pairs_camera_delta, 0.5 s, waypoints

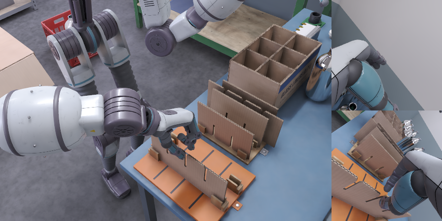R 53 103 858, 32 77 55, 74 -57 36, 5, tips 22 41 153, 24 77 155, 9 55 90. L 483 -323 869, 46 85 -27, -88 42 -21, 119, tips 21 14 152, 30 -130 154, 6 -130 154. Camera 1603, -5 -68 -74

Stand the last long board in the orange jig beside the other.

R: position x=+53 y=-63 z=+17 rotation rx=+0.1 ry=-0.5 rz=+0.3 grip=-5 thumb thumb_x=+0 thumb_y=+5 thumb_z=-1 index index_x=+1 index_y=-4 index_z=-1 middle middle_x=+0 middle_y=+0 middle_z=+3 | L: position x=+0 y=+0 z=+0 thumb thumb_x=+0 thumb_y=+0 thumb_z=+0
